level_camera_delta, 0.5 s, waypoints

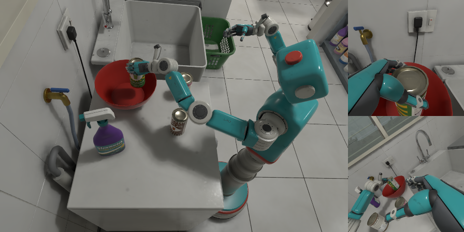R 289 542 737, -65 13 -75, -74 12 66, 63, tips 10 -8 81, 14 69 82, 3 70 83, -8 70 80, -19 69 68. L -93 644 645, -36 62 69, 91 9 40, 63, tips 10 11 80, 14 -62 83, 3 -63 83, -8 -62 80, -18 -60 72. Camera 1676, 8 84 54, 100 -10 0

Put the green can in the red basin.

R500500500 L480565507499500499485t498491502i500513501m500505500r500504501l500500500
